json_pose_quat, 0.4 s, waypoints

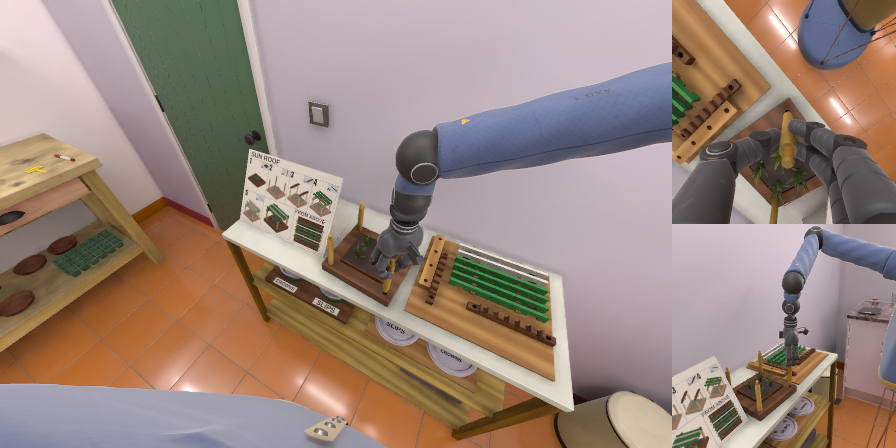R 561 82 169, 6 0 -100, -68 73 -4, 7, tips 0 -14 176, 15 14 178, -15 17 177. Base. Camera 129 35 746, 63 33 -71, 46 -89 0
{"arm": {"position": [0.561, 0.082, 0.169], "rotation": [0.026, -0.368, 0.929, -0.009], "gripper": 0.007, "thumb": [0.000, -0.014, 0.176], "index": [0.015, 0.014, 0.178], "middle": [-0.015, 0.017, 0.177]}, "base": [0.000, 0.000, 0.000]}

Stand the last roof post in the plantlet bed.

{"arm": {"position": [0.562, 0.081, 0.169], "rotation": [0.031, -0.371, 0.928, -0.011], "gripper": 0.000, "thumb": [0.000, -0.005, 0.172], "index": [0.015, 0.007, 0.175], "middle": [-0.015, 0.010, 0.175]}}
